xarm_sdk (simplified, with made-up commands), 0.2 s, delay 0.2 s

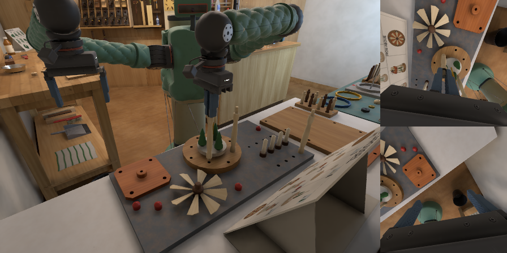R 816 -490 1071, 0 0 -100, 0 -100 0, 110. L 884 -150 1024, 0 0 -100, -93 -36 0, 9. Camera 1395 -319 1287, -85 18 -50, 22 98 -2
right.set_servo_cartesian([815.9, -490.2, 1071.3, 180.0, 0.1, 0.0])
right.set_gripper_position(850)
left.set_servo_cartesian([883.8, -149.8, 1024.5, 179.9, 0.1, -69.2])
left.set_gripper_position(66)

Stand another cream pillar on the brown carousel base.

right.set_servo_cartesian([816.2, -489.7, 1071.2, 180.0, 0.1, 0.0])
left.set_servo_cartesian([884.7, -149.1, 1016.2, 179.9, 0.1, -69.2])
left.set_gripper_position(0)
